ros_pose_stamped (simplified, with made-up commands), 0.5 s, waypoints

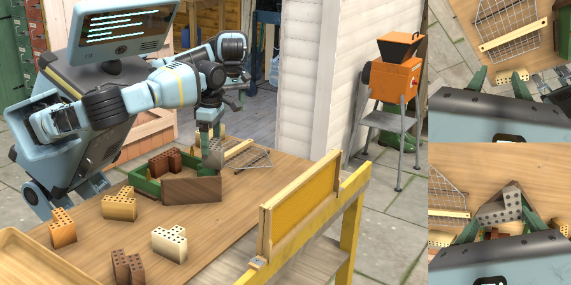R 518 -60 162, 1 -1 -100, 13 -99 1, 88. L 452 232 161, 0 0 -100, -73 -69 0, 53. Base. Camera 1091 -1177 754, -41 81 -42, 90 45 -1
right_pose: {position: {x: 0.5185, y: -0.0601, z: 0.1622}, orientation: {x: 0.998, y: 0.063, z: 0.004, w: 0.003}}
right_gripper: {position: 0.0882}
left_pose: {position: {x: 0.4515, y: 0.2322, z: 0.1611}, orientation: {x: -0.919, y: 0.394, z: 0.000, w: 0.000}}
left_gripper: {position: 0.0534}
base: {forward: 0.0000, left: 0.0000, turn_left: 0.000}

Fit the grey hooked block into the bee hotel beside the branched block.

right_pose: {position: {x: 0.3929, y: -0.0572, z: 0.1451}, orientation: {x: 0.995, y: -0.101, z: 0.002, w: 0.001}}
right_gripper: {position: 0.0770}
left_pose: {position: {x: 0.4517, y: 0.2324, z: 0.1610}, orientation: {x: -0.919, y: 0.394, z: 0.000, w: 0.001}}
base: {forward: -0.0002, left: 0.0000, turn_left: 0.000}
